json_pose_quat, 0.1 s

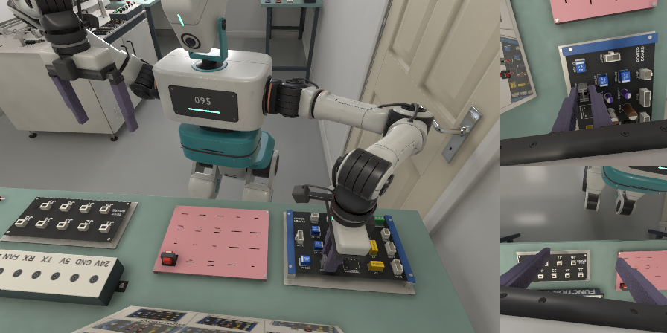R 334 -165 241, 0 0 -100, 0 100 0, 128. L 451 391 54, 0 0 -100, -98 -18 0, 22. Base. Camera 753 302 583, -70 -19 -69, -25 97 -1
{"right": {"position": [0.334, -0.165, 0.241], "rotation": [0.000, 0.000, 1.000, 0.000], "gripper": 0.128}, "left": {"position": [0.451, 0.391, 0.054], "rotation": [0.000, 0.767, -0.641, 0.001], "gripper": 0.022}, "base": [0.000, 0.000, 0.000]}

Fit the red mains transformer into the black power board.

{"left": {"position": [0.456, 0.370, 0.067]}}
